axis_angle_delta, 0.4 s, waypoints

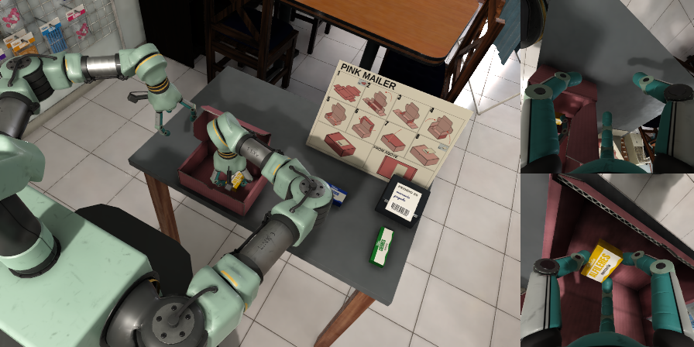R 536 -21 859, 15 0 -99, -1 100 0, 47, tips 0 -36 147, 26 15 145, -25 15 145. L 584 214 937, 21 -8 -97, 46 89 3, 83, tips 0 50 146, 43 -25 146, -43 -25 146. Base. Camera -30 -354 1753, 56 24 -80, 48 -87 7

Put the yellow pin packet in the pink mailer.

right position: 0.1 0.0 -3.4; rotation: 0.36 -0.87 0.32 0.3; gripper: 3.2; thumb: 0.0 1.1 -0.3; index: -0.1 -0.8 -0.1; middle: -0.1 -0.7 -0.1
left position: 0.0 0.0 0.0; rotation: 0.86 0.47 -0.18 0.1; gripper: 8.4; thumb: 0.0 -0.1 0.0; index: 0.0 0.0 0.0; middle: 0.0 0.0 0.0
base: 0.0 0.0 0.0
